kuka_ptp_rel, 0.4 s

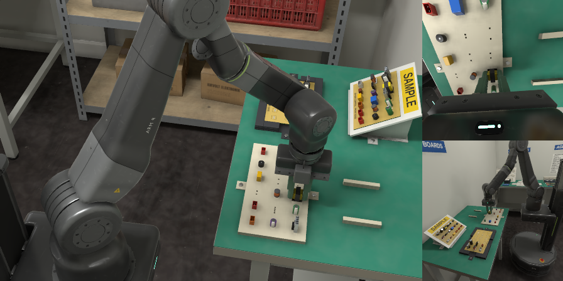R joints -37 37 96 0 47 -51, 459 219 18, 0 0 -100, 100 -4 0, 20. Torso joints 381. Base. Camera 374 -618 960, -9 72 -69, 99 14 1

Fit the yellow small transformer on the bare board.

PTP_REL {A1 -2.17, A2 -2.46, A3 -3.52, A4 0.00, A5 5.99, A6 2.16}
GRIP(14.3)
